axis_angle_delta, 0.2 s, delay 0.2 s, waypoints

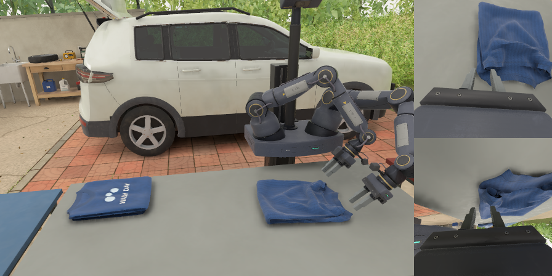R 333 51 78, -3 -70 -71, 100 -8 4, 34. L 579 41 77, -14 -69 -71, -99 15 4, 34. Base. Camera 1459 -561 747, -92 6 -38, 9 99 -5

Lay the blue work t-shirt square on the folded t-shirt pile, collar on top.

right position: 0.0 0.1 0.1; rotation: 0.98 -0.20 -0.08 0.3
left position: 0.1 0.2 0.1; rotation: 0.99 0.04 -0.13 0.3
base: 0.0 0.1 0.0
